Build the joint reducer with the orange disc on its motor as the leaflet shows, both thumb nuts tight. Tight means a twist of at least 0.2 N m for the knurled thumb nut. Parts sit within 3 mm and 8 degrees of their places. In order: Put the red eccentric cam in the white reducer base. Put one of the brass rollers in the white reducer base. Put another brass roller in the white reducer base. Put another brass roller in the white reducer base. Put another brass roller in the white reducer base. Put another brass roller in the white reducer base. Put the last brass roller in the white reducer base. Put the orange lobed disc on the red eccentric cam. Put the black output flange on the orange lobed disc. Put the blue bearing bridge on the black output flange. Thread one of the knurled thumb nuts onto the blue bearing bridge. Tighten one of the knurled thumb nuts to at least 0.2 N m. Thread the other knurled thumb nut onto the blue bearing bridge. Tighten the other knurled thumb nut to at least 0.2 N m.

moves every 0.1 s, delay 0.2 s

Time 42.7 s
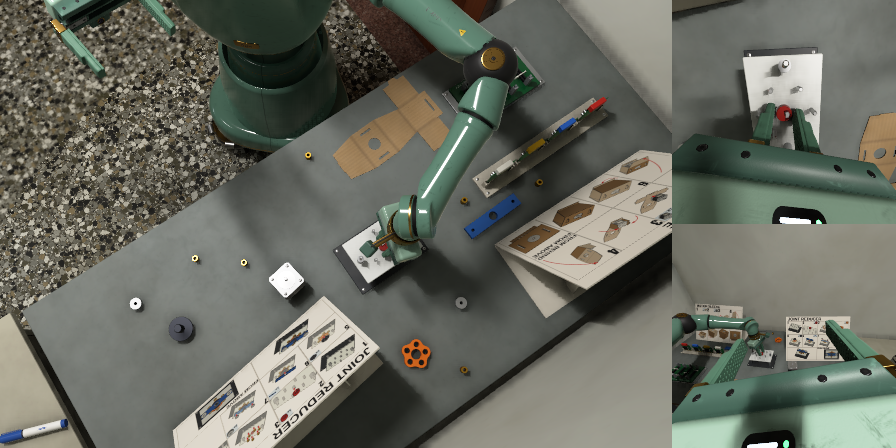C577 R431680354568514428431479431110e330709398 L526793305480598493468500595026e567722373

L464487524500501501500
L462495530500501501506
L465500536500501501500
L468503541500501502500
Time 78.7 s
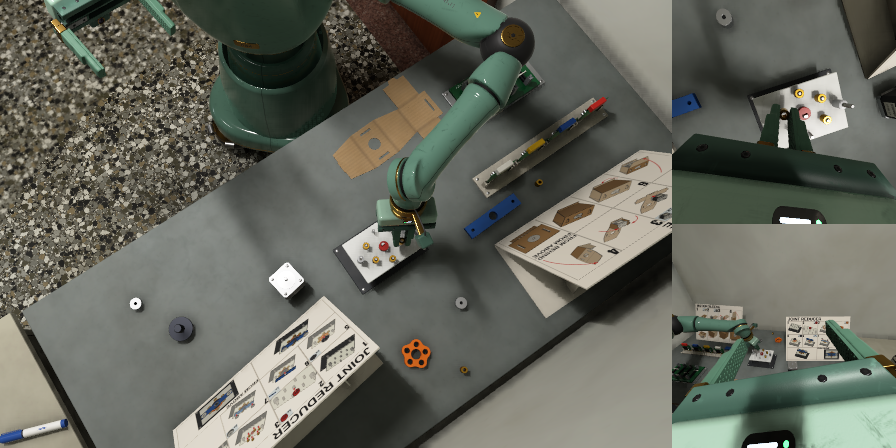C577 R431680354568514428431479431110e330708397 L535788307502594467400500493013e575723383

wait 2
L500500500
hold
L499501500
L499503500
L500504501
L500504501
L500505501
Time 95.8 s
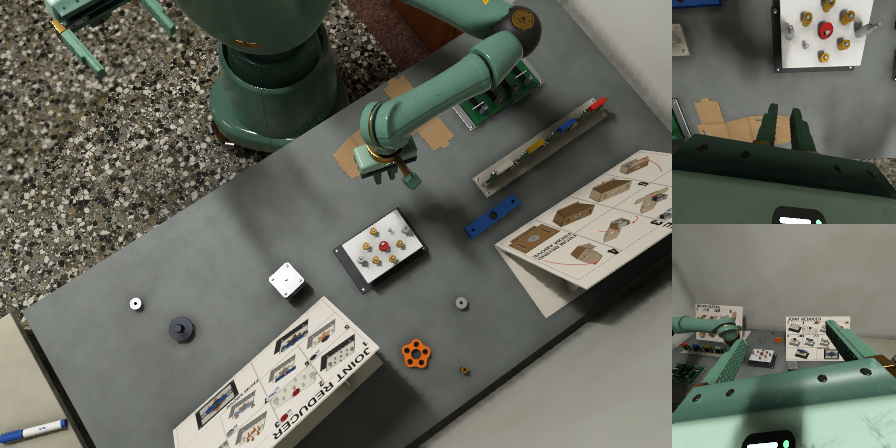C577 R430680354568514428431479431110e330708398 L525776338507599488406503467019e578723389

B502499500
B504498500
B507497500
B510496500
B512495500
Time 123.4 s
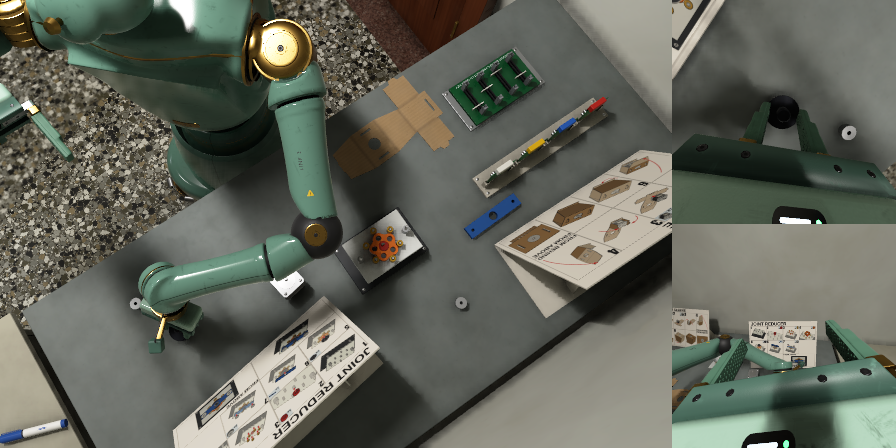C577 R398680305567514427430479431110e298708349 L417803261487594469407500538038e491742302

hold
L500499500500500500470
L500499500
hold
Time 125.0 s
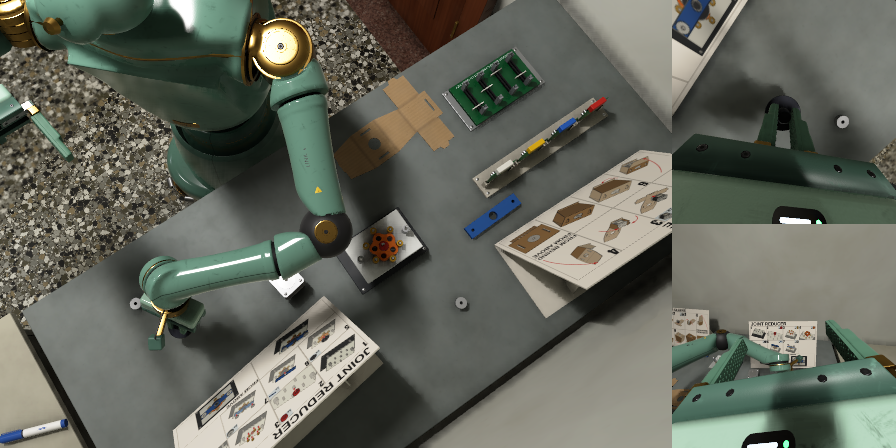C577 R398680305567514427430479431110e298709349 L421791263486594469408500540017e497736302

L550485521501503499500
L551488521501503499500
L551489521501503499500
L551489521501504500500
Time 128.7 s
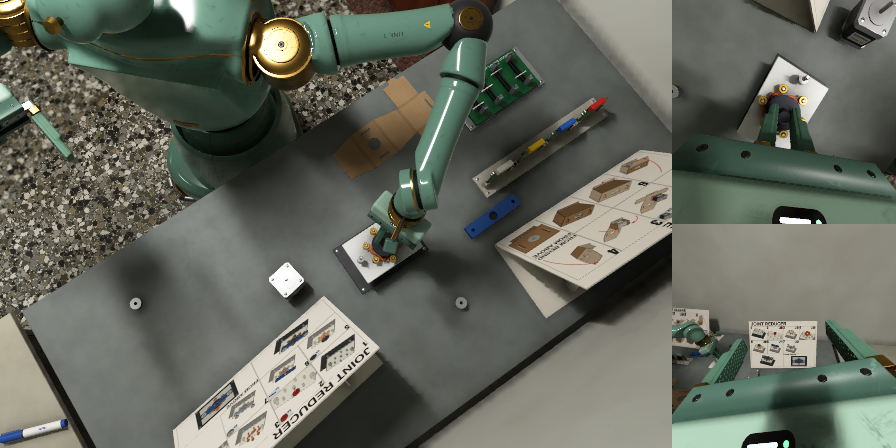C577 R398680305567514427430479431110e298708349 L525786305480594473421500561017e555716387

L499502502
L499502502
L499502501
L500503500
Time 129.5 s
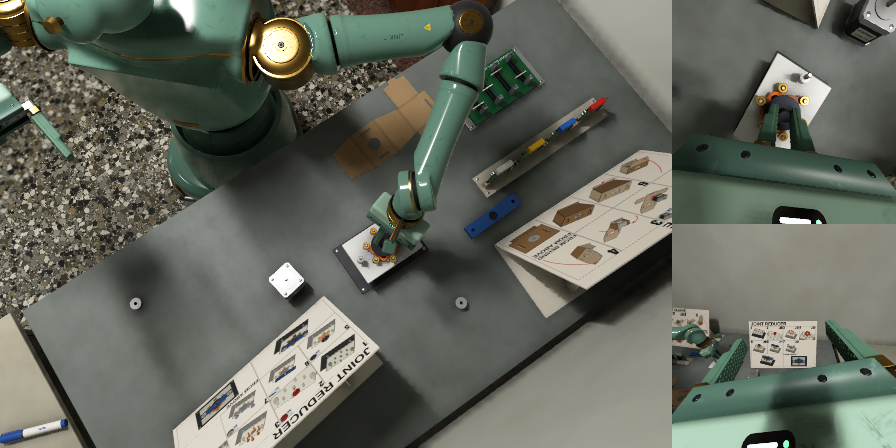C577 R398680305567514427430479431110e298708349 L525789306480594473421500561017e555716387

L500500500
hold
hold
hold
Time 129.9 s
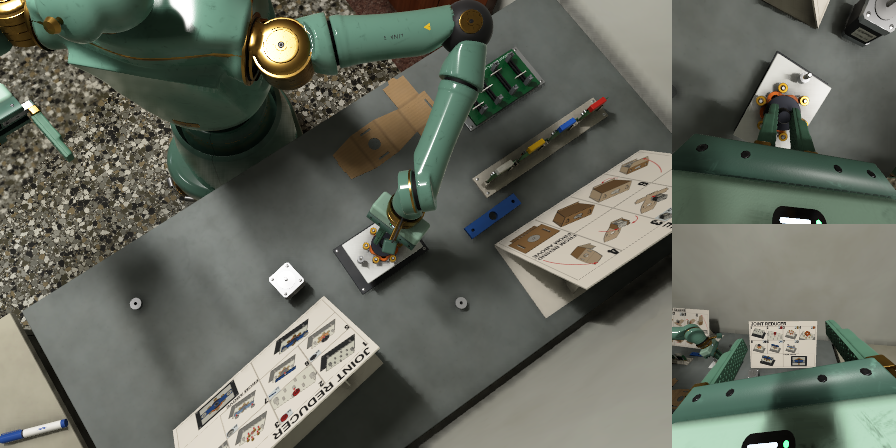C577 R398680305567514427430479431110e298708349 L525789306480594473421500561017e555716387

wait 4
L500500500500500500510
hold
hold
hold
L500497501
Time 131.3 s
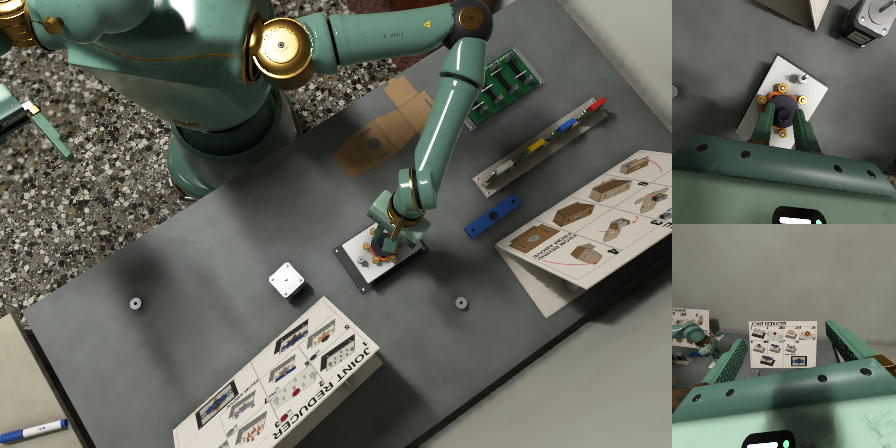C577 R398680305567514427430479432110e298708349 L525785306480594473421501561027e555715388

L511495497500484500521
L511497497500482500500
L511498497500481500500e500503503
L512499498500481500500e500504503
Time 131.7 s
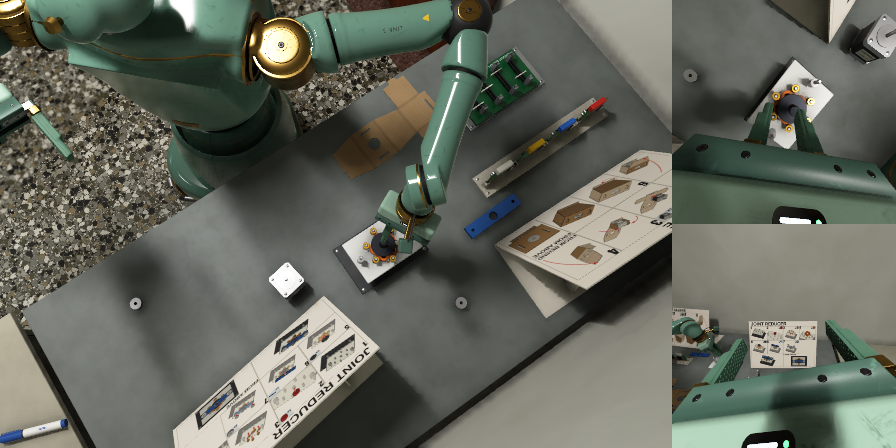C577 R398680305567514427430479431110e298708349 L530781304485594470411500546046e554714390

L512499498500481500500
L511500498500481500500
L511500498500481500500
L511500499500481500500
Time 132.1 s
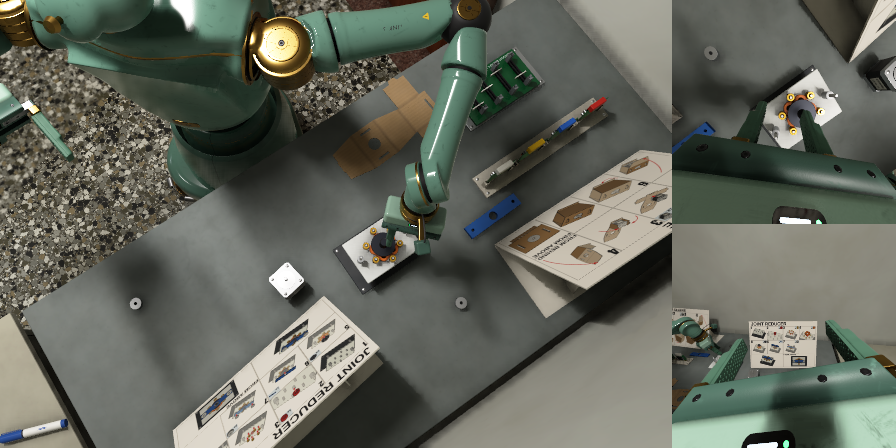C577 R398680305567514427430479431110e298708349 L536780303493594467402500519048e554715391

L512499500500481500500
L512500501500482499500
L512501502501482499500e500503498
L511501502500481500500
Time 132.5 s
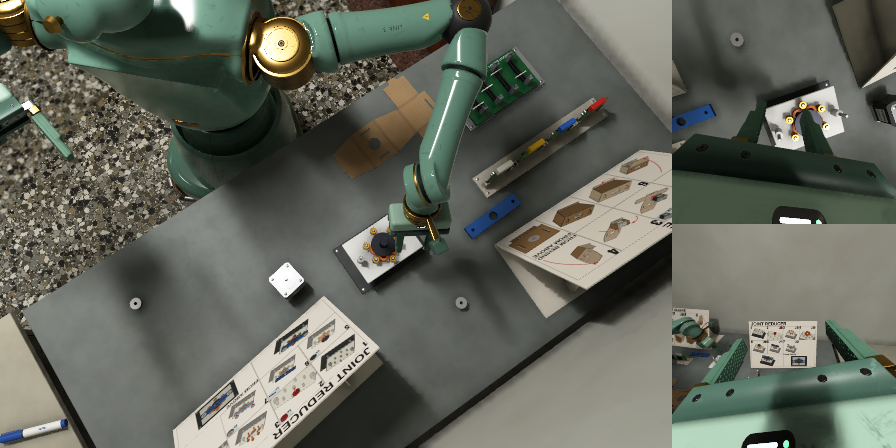C577 R398680305567514427430479432110e298708349 L540780303502594466400499490048e554715390

L512500502500481500500
L512500502500481500500
L511501503500481500500
L511502503501481500500
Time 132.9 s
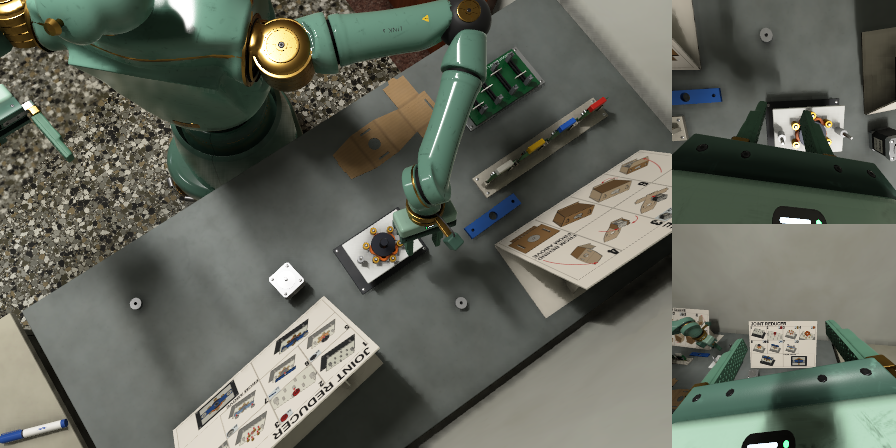C577 R398680305567514427430479431110e298709349 L546781303512594469407499463048e554716390

L511501503501482500500
L513501504500482500500e501503499
L515502506500481499500e501504500
L519503507500481499500
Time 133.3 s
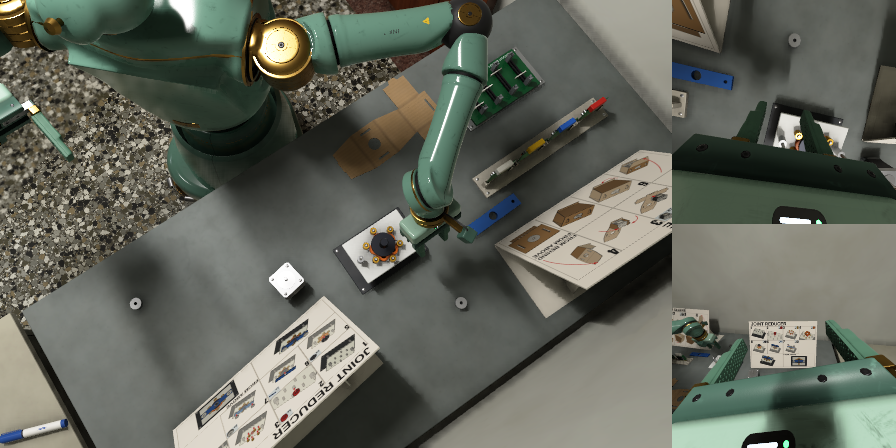C577 R398680305567514427430479431110e298709349 L550781305520594474421499439048e555715388

L521504508500481500500
L522504509500481500500
L522504510500482500500
L521504511500482500500
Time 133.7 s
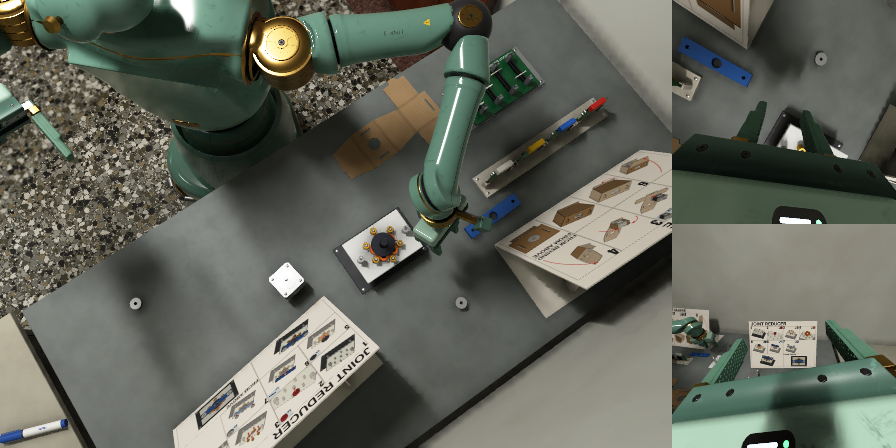C577 R398680305567514427430479431110e298708349 L558783307526594480441499419048e555716388

L521504511501481500500
L521504511501481499500
L521505511500481499500e500504500
L520505512500481500500
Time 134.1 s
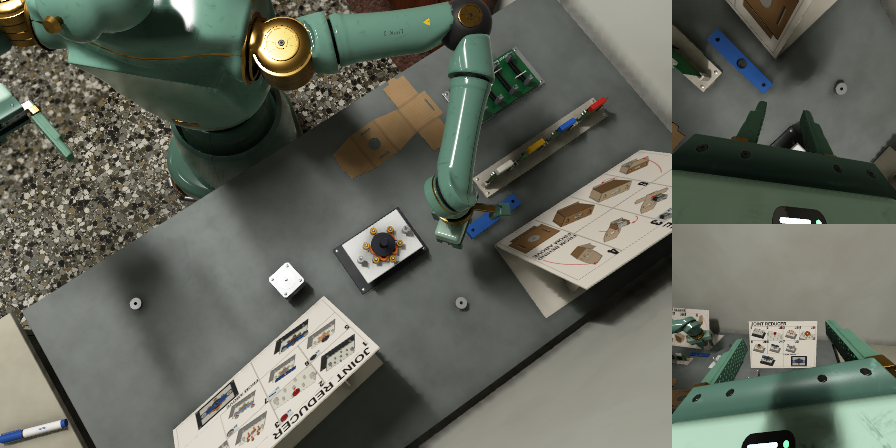C577 R398680305567514427430479432110e298708349 L567785312531594488466499406048e555716389

L520504511500481500500
L520505512500482500500
L519506512500482500500
L518507512500481500500
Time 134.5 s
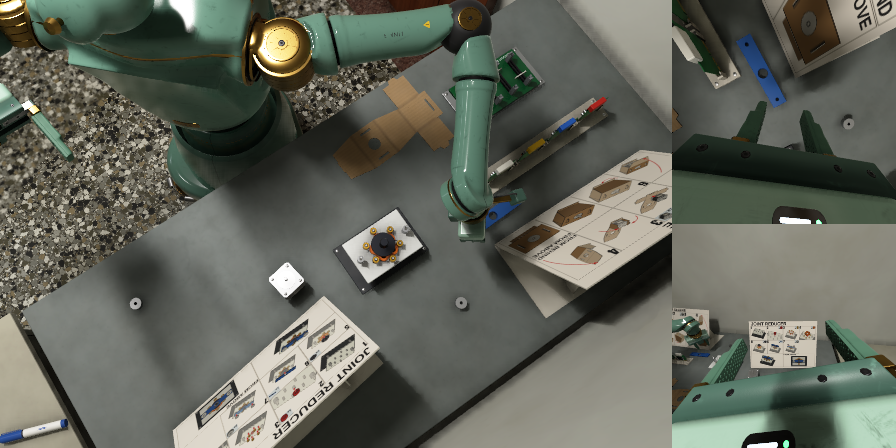C577 R398680305567514427430479431110e298708349 L576787317533594498494499400048e555717388

L517509511500481499500
L516513510501481499500
L514515508500482500500e501508491
L510518507500482500500
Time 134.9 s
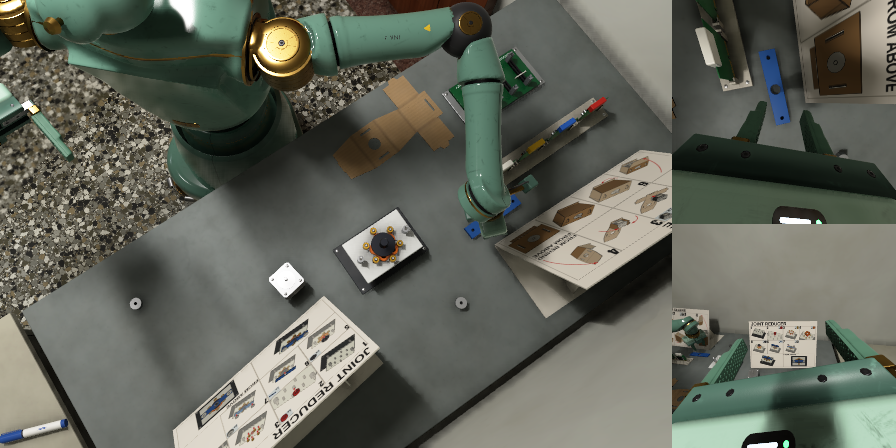C577 R398680305567514427430479431110e298708349 L584790322532594507522499403048e555718387

L506519505500482500500
L503518504500484500500
L501515503500487500500
L500508501500493500500
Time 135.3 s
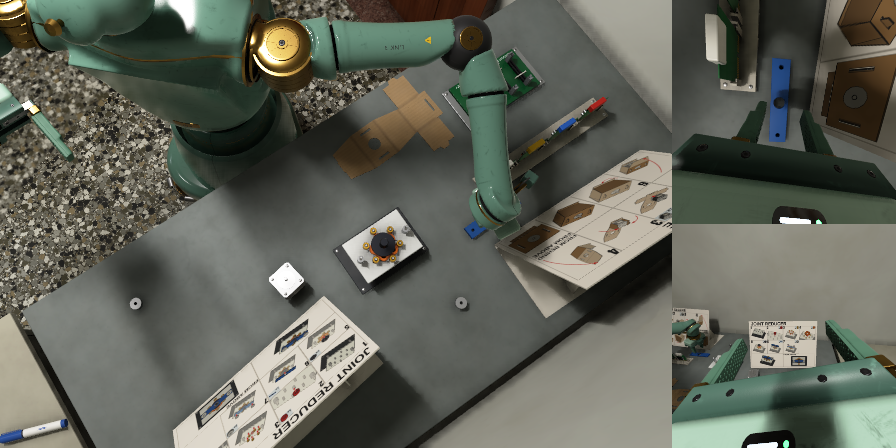C577 R398680305567514427430479431110e298709349 L589798325529594516548500412048e556721382

hold
L500499501
hold
hold
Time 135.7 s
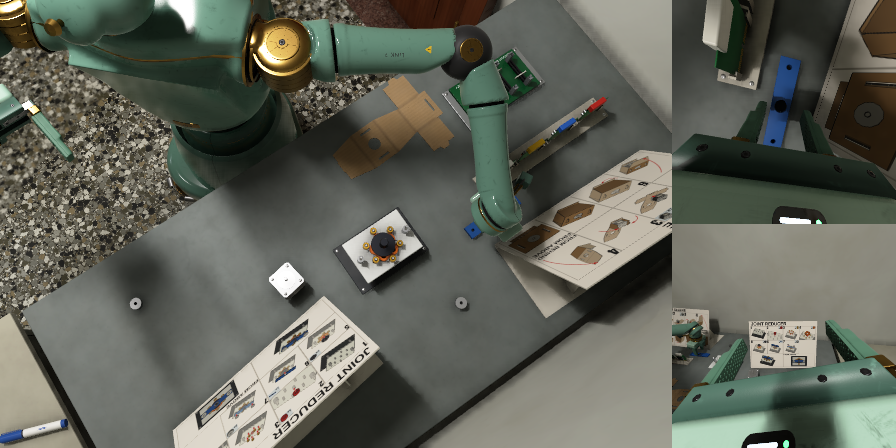C577 R398680305567514427430479431110e298709349 L589802325527594519558500419048e556722379

L500501501
L501506503
L502511506
L501512505
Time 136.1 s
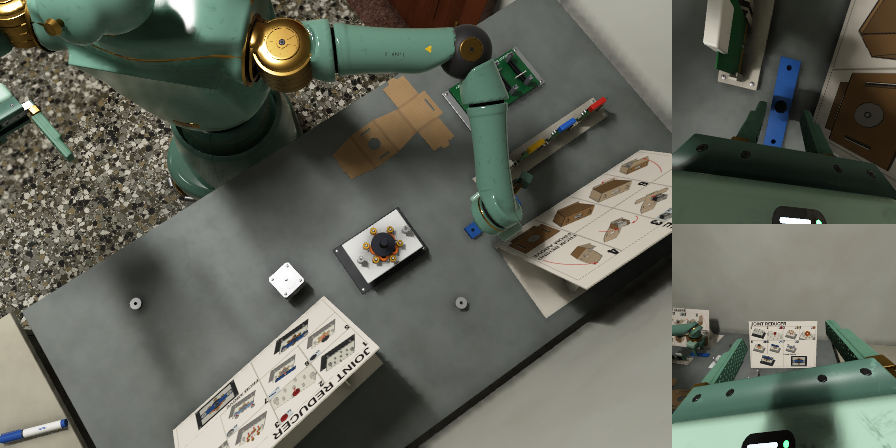C577 R398680305567514427430479431110e298709349 L589802326527594519558500419048e556722379

L500511502
L500506501
hold
hold
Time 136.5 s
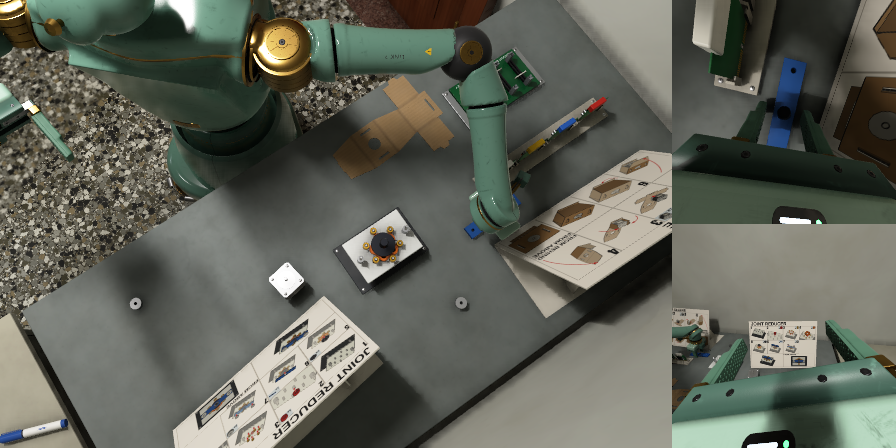C577 R398680305567514427430479431110e298709349 L590807327527594519558500419048e556722378

L500500500500500500470
L500500500
hold
hold
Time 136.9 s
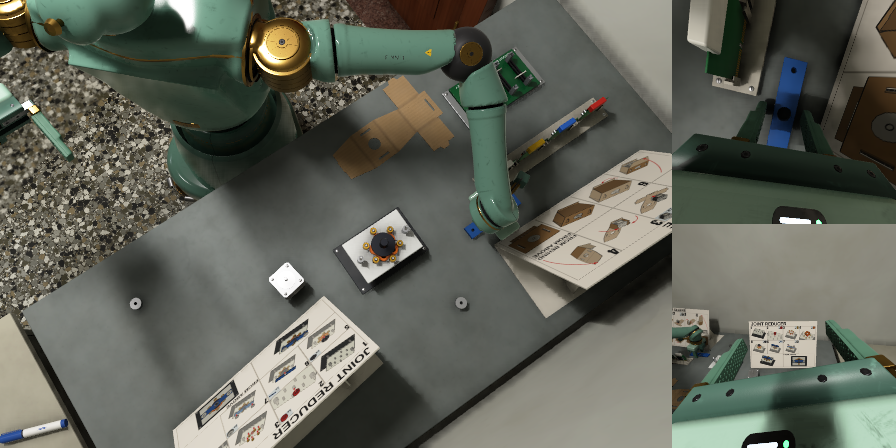C577 R398680305567514427430479432110e298709349 L590808327527594519558500419044e556722378

hold
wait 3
L499490500
L498480500
L494468498e500496510
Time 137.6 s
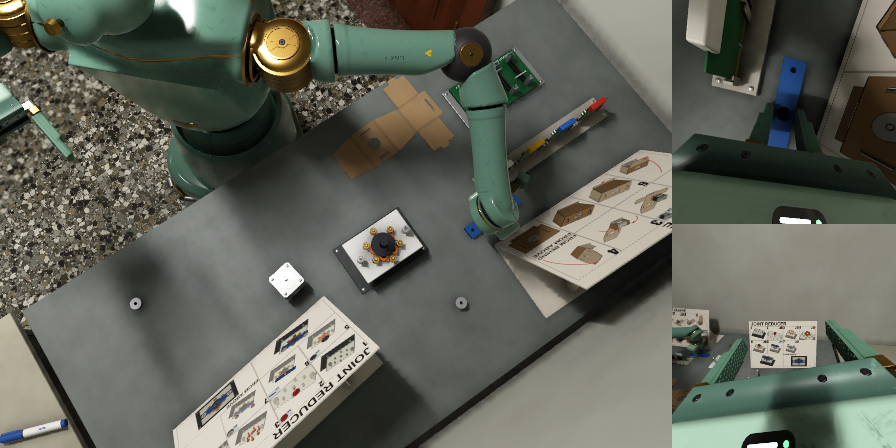C577 R398680305567514427430479431110e298709349 L590808327527594519558500419029e556722378

L489461494e500495508
L478462487501500500500e500494501
L468469482
L460478478
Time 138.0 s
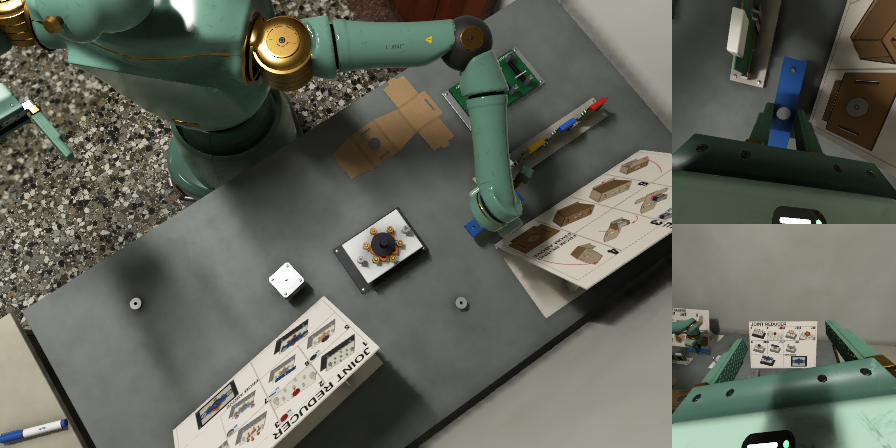C577 R399680305567514427430479432110e298708349 L586794325527594518558499419029e556720382

L456484477
L455486477500501500500
L454487478
L453489480
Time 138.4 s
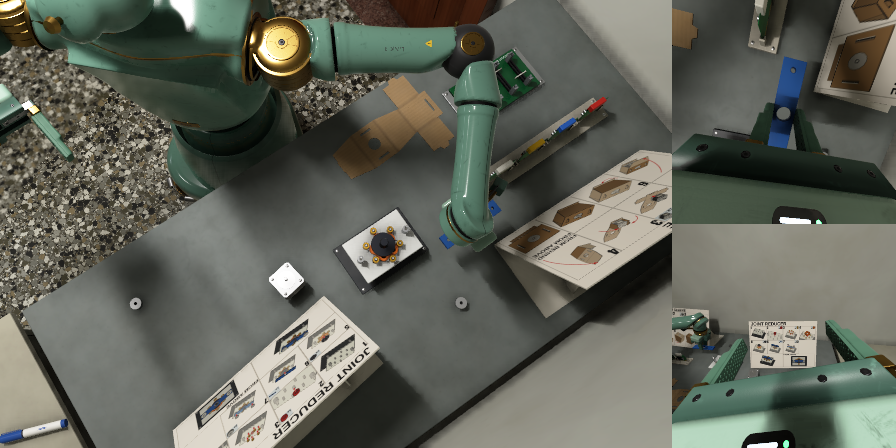C577 R398680305567514427430479432110e298708349 L569784316527594519558500418029e556719377

L452490482
L451491486
L450492491
L453496498
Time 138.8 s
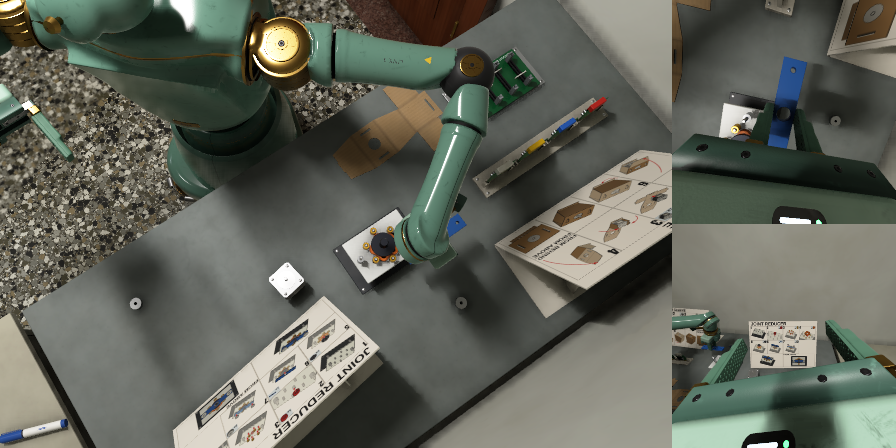C577 R398680305567514427430479432110e298708349 L549780307528594519557499418029e555719367

L458501504501501501500
L469504505
L481506503
L491506502
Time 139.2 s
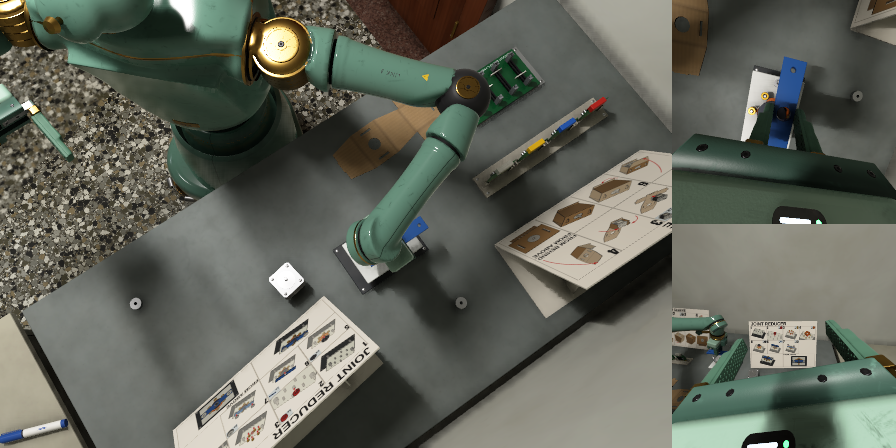C577 R398680305567514427430479432110e298708349 L530779306528594519557500418029e553720357

L497505501
hold
L500501500
hold
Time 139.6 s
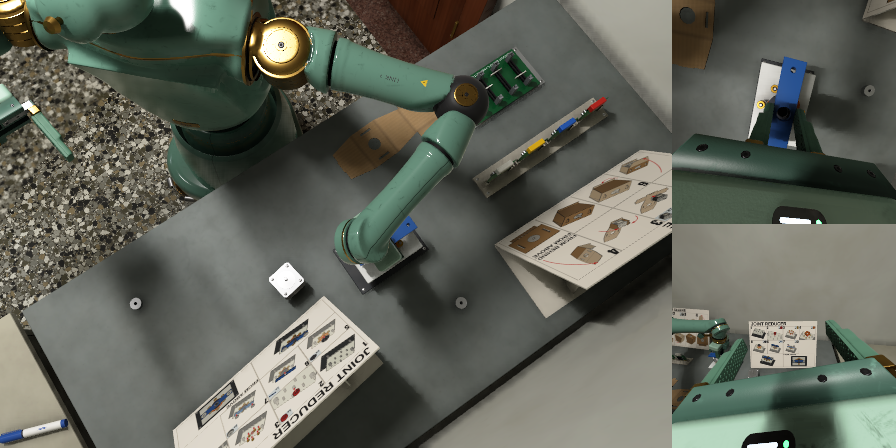C577 R398680305567514427430479431110e298708349 L526781307527594519557500418029e553721355

hold
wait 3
L500500501499500499500
L500502501
L500503501
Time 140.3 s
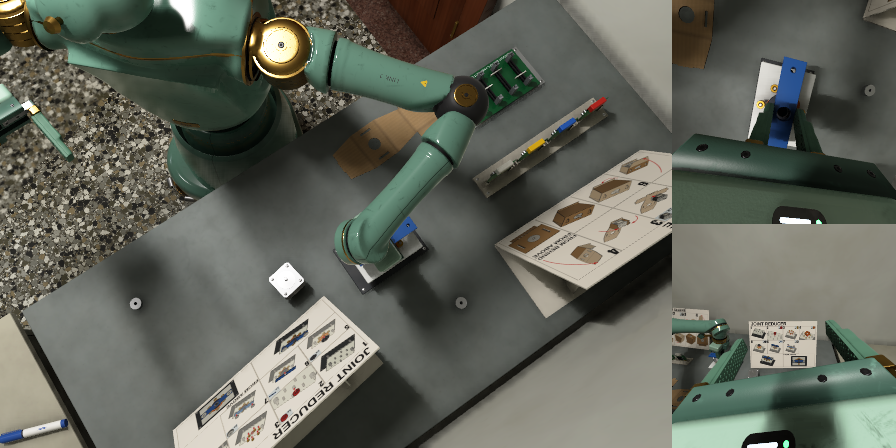C577 R398680305567514427430479431110e298708349 L526782307527594519557500418029e553721355

L499504501499500500500
L499504501
L500505501
L500505501
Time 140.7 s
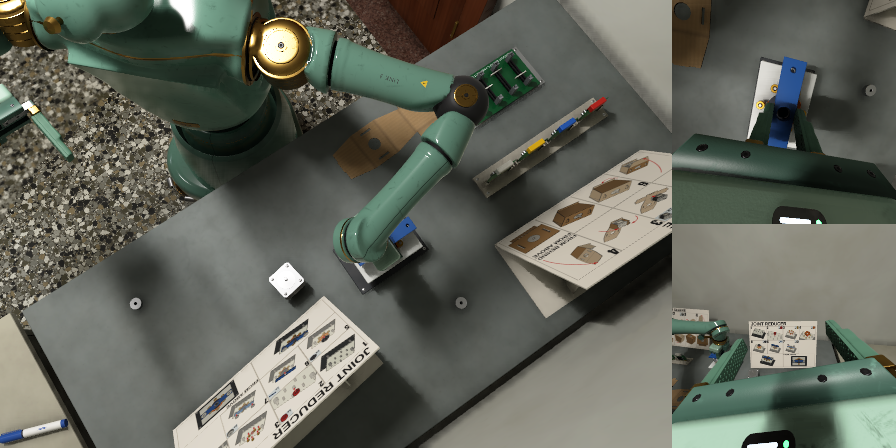C577 R398680305567514427430479431110e298708349 L526783307528594518557499418029e553721355

L500505500
L500504500
L500504501
L500505501
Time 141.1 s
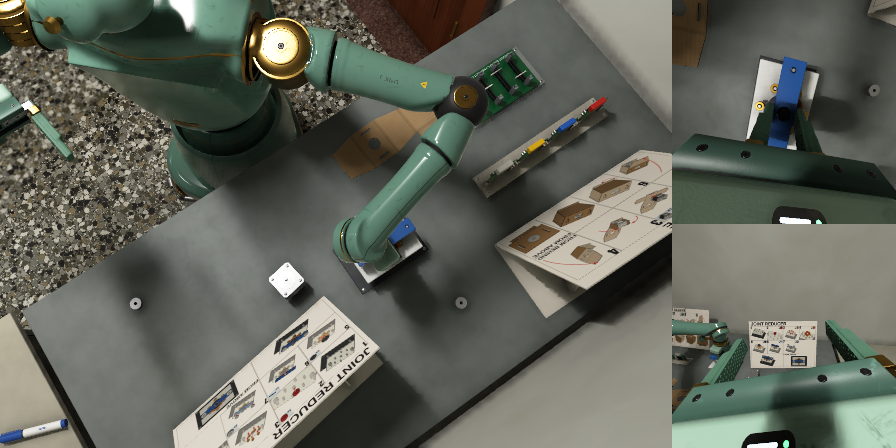C577 R398680305567514427430479431110e298708349 L526786307528594518557499418029e553722355

L500505500
L500504500
L500504500
L500504501
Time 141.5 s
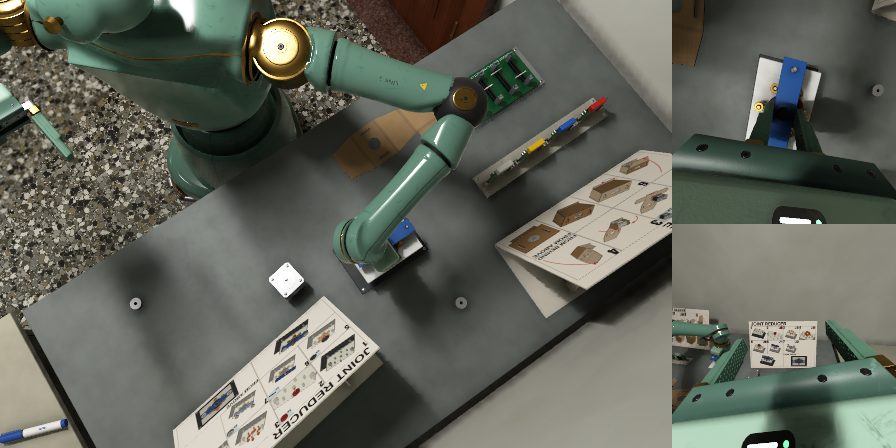C577 R398680305567514427430479431110e298708349 L526788307528594518557499418029e553722354

hold
L500502501
hold
hold
L500500500
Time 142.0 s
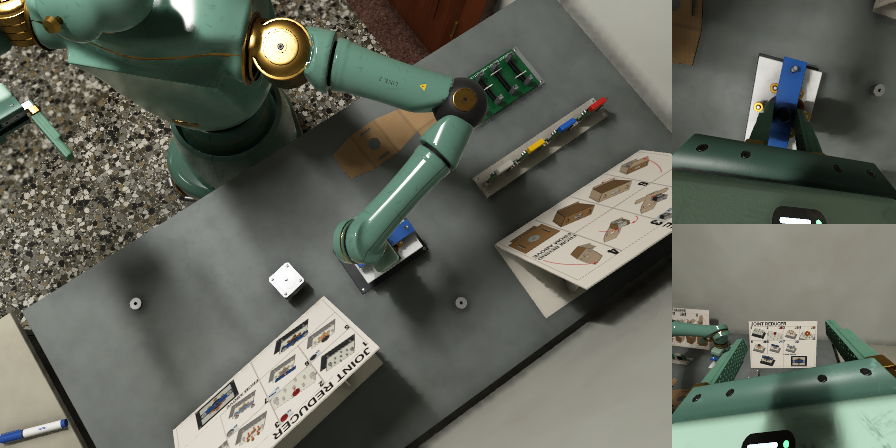C577 R398680305567514427430479431110e298708349 L526789307528594517557498418029e553722354

hold
hold
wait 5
L500500500500500500510
hold
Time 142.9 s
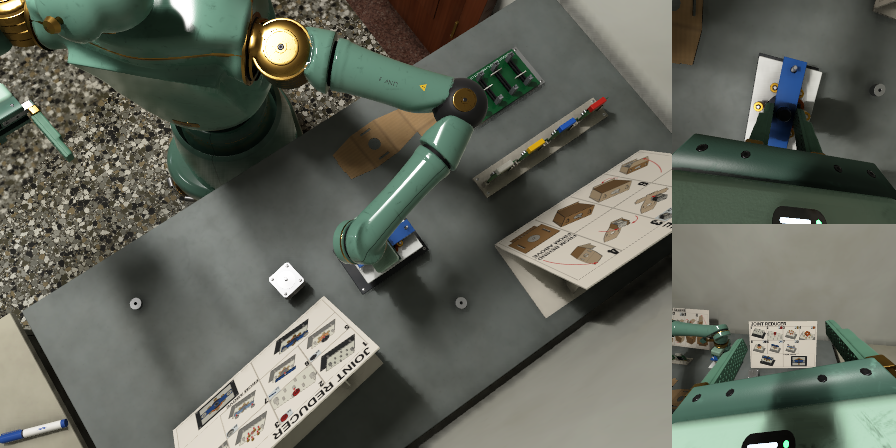C577 R398680305567514427430479432110e298708349 L526789307528594517557498418029e553722354

hold
L500499501
L500497501
L500489500499502502500
L504482497499503503500
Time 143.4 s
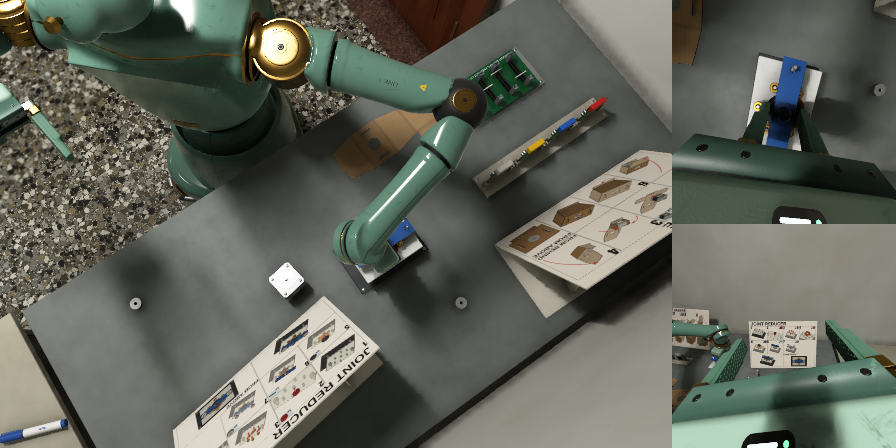C577 R398680305567514427430479431110e298708349 L526789307528594518557499418039e553722354

L517480489498505505500
L530484479498506507504
L539496473497507507500
L542508470497508507500
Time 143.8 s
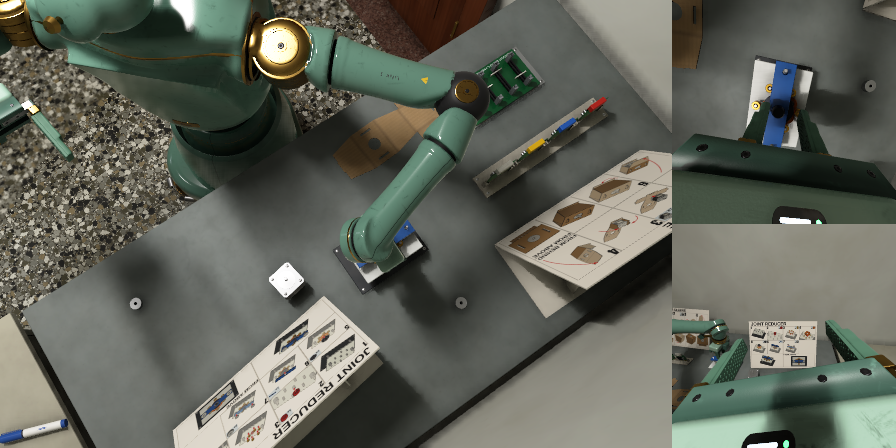C577 R398680305567514427430479431110e298708349 L529783305524596515553500415039e553721357

L544514469496508507500
L544516469496507507500
L543518470496507507500
L541521471496508507500
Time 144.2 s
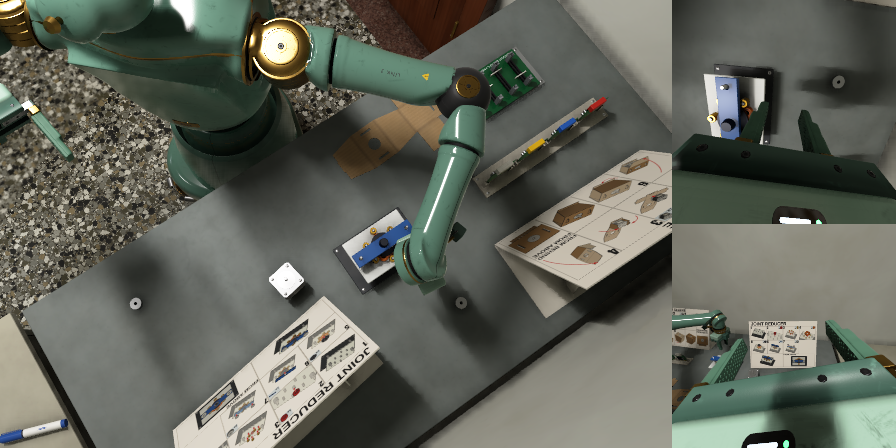C577 R398680305567514427430479432110e298708349 L547784292515599509543502410043e554720357

L536525473496507506500
L529528478496506505500
L518525487497505504500
L508519495498503502500
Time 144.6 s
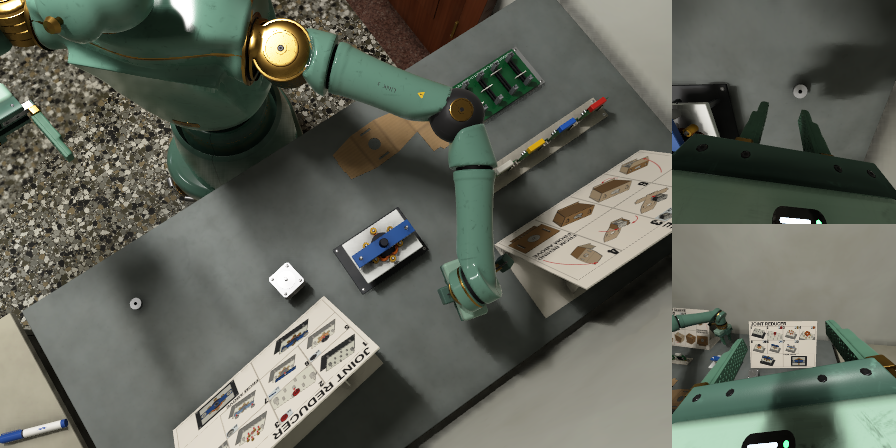C577 R398680305567514427430479432110e298708349 L564793280504600504533502406043e551724348

L502510499
L500503500499501500500
L500501500
hold
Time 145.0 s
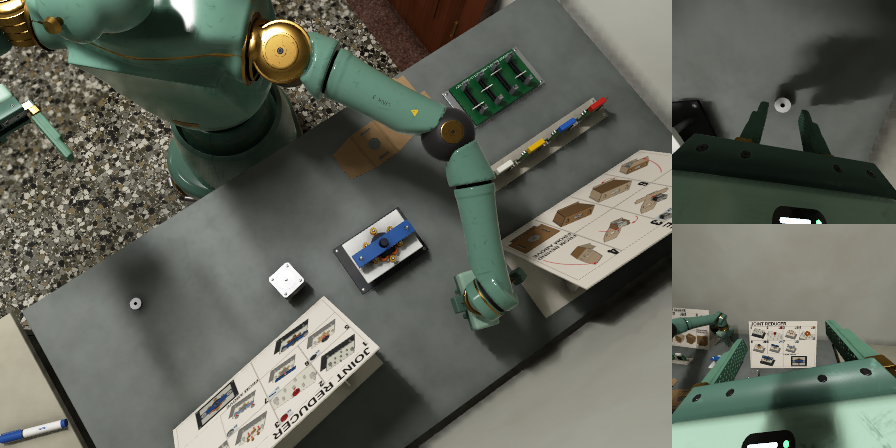C577 R398680305567514427430479432110e298708349 L569801277500600501528501404043e548728343

hold
hold
L500505502
L500510503499499500500
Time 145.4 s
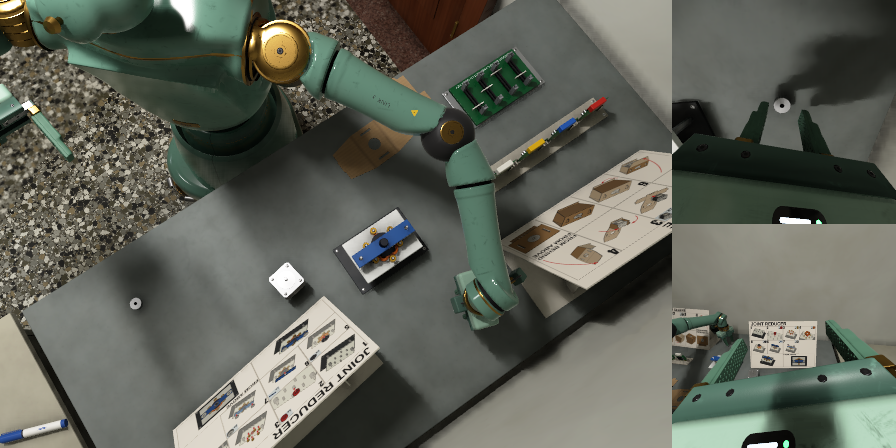C577 R398680305567514427430479431110e298708349 L569802277500600501528501404043e548728343

L500512502
L500511501
L499510500
L499508501
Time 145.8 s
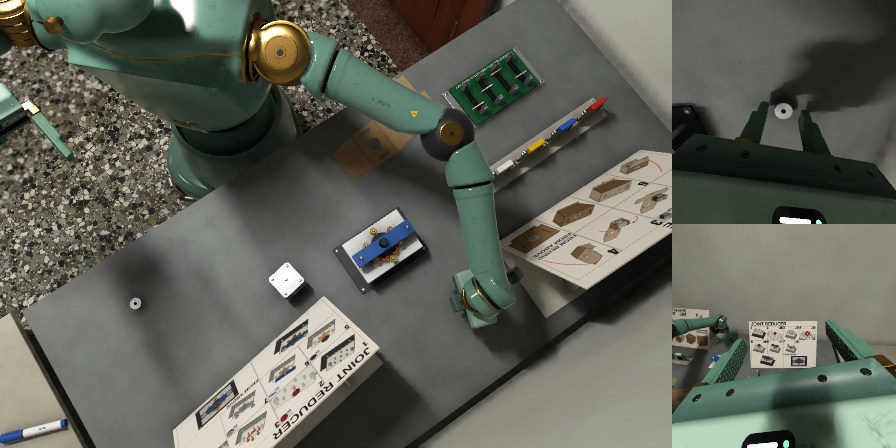C577 R398680305567514427430479431110e298708349 L569806277500600500529500404043e548729343

L500504501
hold
hold
L500500500500500500470
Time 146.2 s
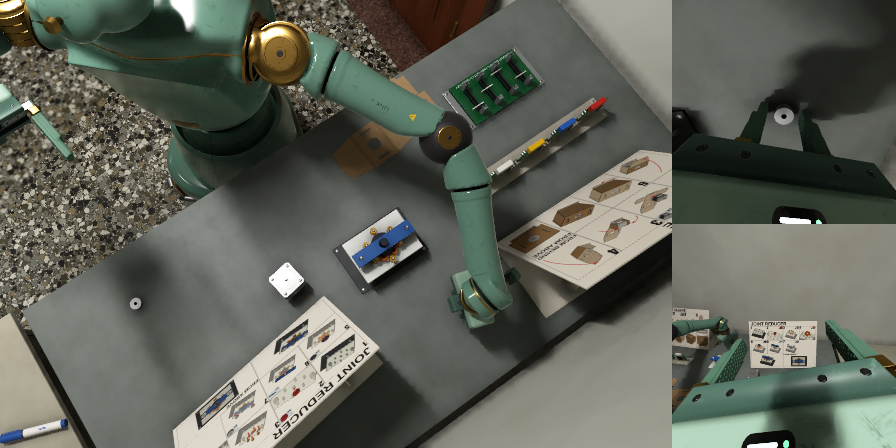C577 R398680305567514427430479431110e298708349 L569809278500600500529500404043e547730342

hold
hold
hold
L500499501
hold
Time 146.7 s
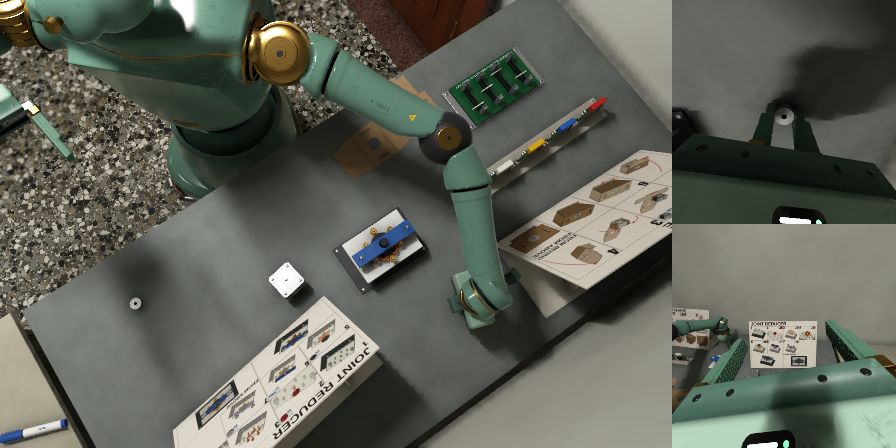C577 R398680305567514427430479431110e298708349 L569809277500600500529500404025e547730342

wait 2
L496490502500499500500
L491480504500497500500
L478473509500495500500
L465471514500494500500
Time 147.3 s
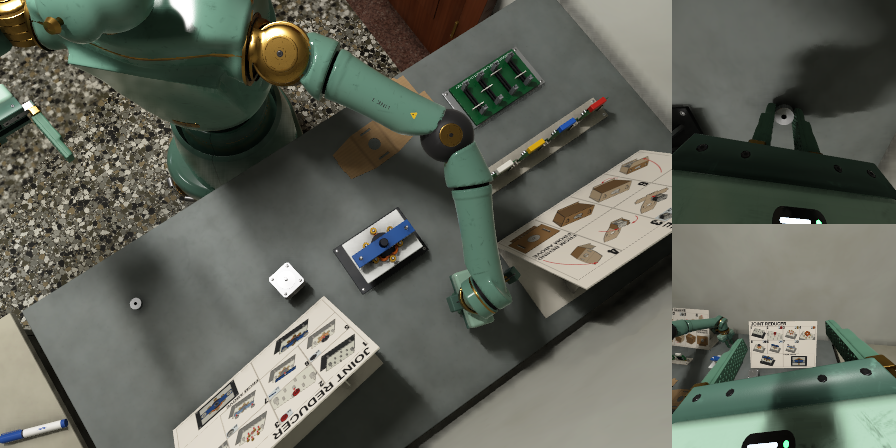C577 R399680305567514427430479431110e298708349 L568806278500600500530500405025e548729343

L457472518500493500500
L454474519501493501500
L452475519501492501500
L451477520501492501500
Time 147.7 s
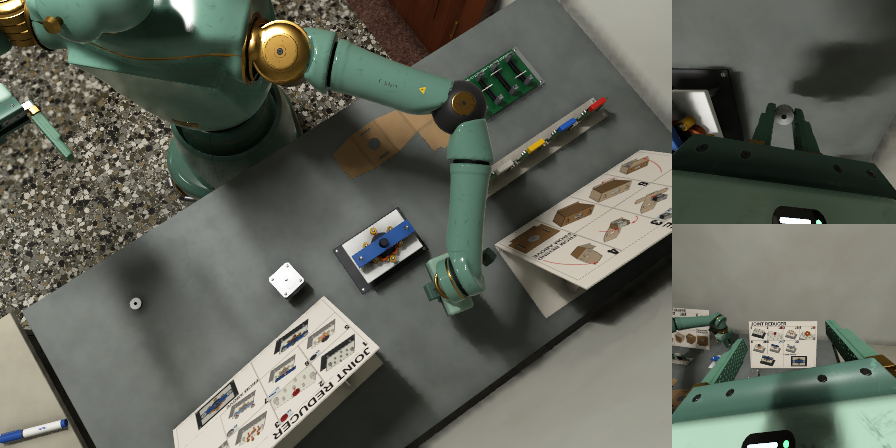C577 R398680305567514427430479431110e298708349 L553795284501600499539498408025e552723353

L450479520501493501500
L450481520501493501500
L452483519501493501500
L456486518501493501500
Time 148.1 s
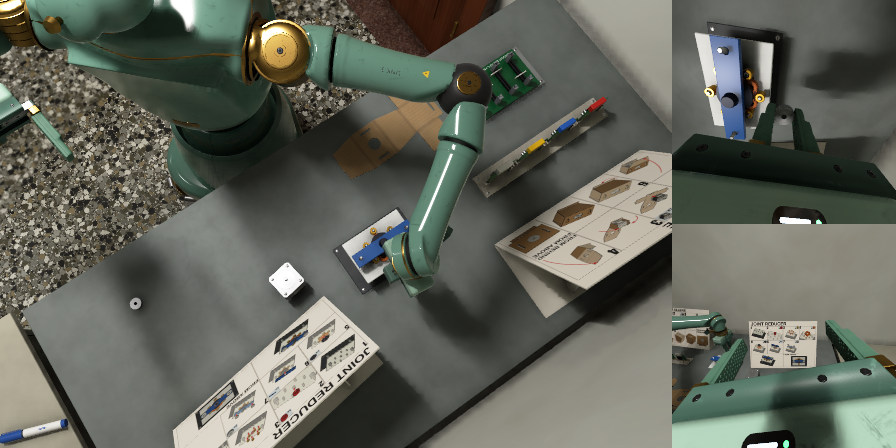C577 R398680305567514427430479431110e298708349 L532785291501600499549499413025e554719359

L466493514501495501500
L478499509500497501500
L489503504
L496504501
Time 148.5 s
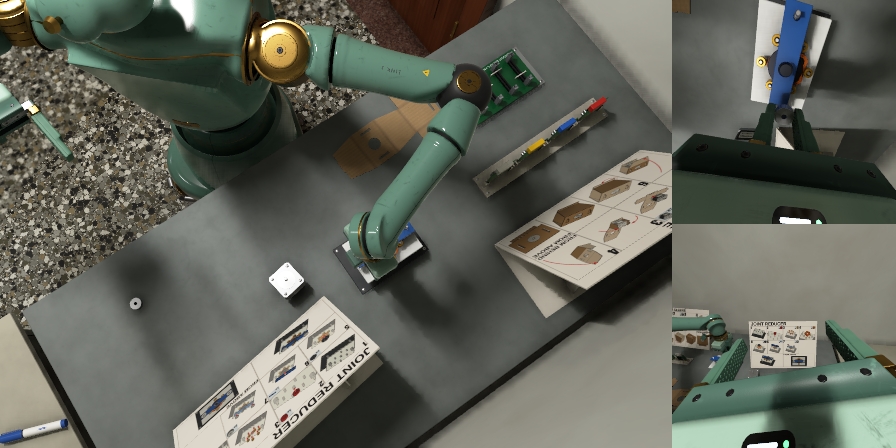C577 R398680305567514427430479432110e298708349 L515781298501600500556499417025e554719359

L499503500
hold
L500500501
hold
